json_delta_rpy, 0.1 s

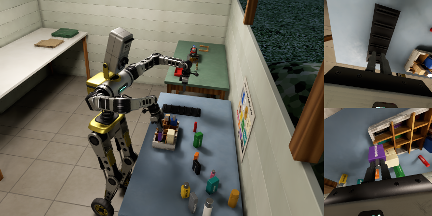R 418 -51 165, 34 4 -94, -13 99 0, 16. L 389 460 196, 0 0 -100, 25 -97 0, 13. Base. Camera 924 -1293 1189, -32 78 -54, 91 41 5

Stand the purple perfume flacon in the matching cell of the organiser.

{"right": {"position": {"x": -13.3, "y": 21.6, "z": -0.8}, "rotation": {"roll": 0.1, "pitch": -0.1, "yaw": 1.5}, "grip": 0.06}}
